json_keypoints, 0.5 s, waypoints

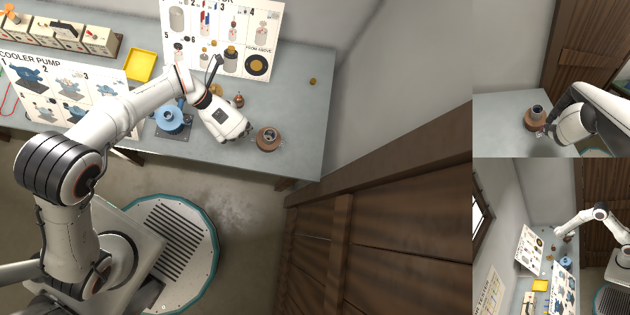R 641 -114 143, 31 -20 -93, -33 -94 9, 0, tips 22 56 176, 23 76 178, 9 64 89, -14 61 80, -31 59 73. Camera 349 -257 1114, 18 11 -98, 53 -85 1
{"arm": {"points": [604.5, -91.1, 254.8, 644.7, -105.1, 142.2, 638.0, -123.9, 143.9], "thumb": [21.7, 55.7, 176.0], "index": [23.3, 75.7, 177.7], "middle": [9.5, 63.6, 89.2], "ring": [-14.2, 60.6, 80.0], "little": [-31.0, 59.2, 72.7]}}

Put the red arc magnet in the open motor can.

{"arm": {"points": [578.7, -32.3, 180.1, 614.5, -51.7, 66.8, 604.7, -69.5, 68.5], "thumb": [23.5, 68.2, 172.2], "index": [25.3, 62.7, 172.9], "middle": [9.4, 63.3, 89.7], "ring": [-14.8, 60.4, 80.3], "little": [-30.4, 59.1, 72.7]}}
